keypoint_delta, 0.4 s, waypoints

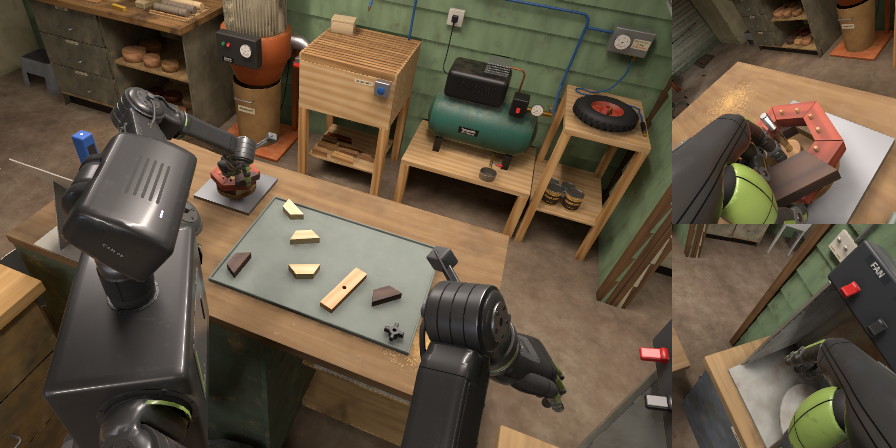R 252 561 313, 0 100 0, 98 0 19, 96, tips 15 -12 123, 21 106 124, 4 106 125, -13 107 122, -28 104 102. L -227 901 1180, 13 98 17, 63 5 -77, 29, tips 15 -16 124, 15 -77 125, 7 -44 69, -10 -41 61, -22 -39 55. Base. Camera 991, 5 67 74, 100 -7 0

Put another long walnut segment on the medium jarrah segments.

R500500500500500500500500500 L501491500503501496497500503t500500500i500500500m500500505r500500503l501500503 B500500500
